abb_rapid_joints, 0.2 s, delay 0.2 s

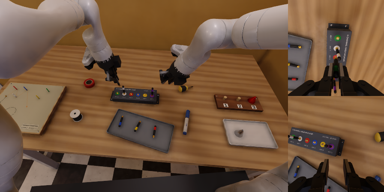R joints 19 11 0 111 -11 33 -9, 500 -139 191, 37 24 -90, 9 -97 -22, 27. L joints 45 32 38 84 -30 65 -86, 548 98 173, 9 -17 -98, 99 -7 10, 9. Camera 50 -4 670, 61 -4 -79, -7 -100 0
T_ROB_R: MoveAbsJ [19.2,11.3,-0.3,111.2,-11.2,32.7,-8.6], vmax, fine, tool0;
T_ROB_R: g_MoveTo 26.8;
T_ROB_L: MoveAbsJ [44.5,31.7,37.9,84.3,-30.1,65.2,-85.6], vmax, fine, tool0;
T_ROB_L: g_MoveTo 8.5;

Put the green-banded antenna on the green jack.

T_ROB_R: MoveAbsJ [19.0,8.8,-0.4,115.0,-1.4,28.7,2.0], vmax, fine, tool0;
T_ROB_L: MoveAbsJ [46.0,38.5,43.8,76.3,-30.4,73.1,-109.2], vmax, fine, tool0;
T_ROB_L: g_MoveTo 5.4;
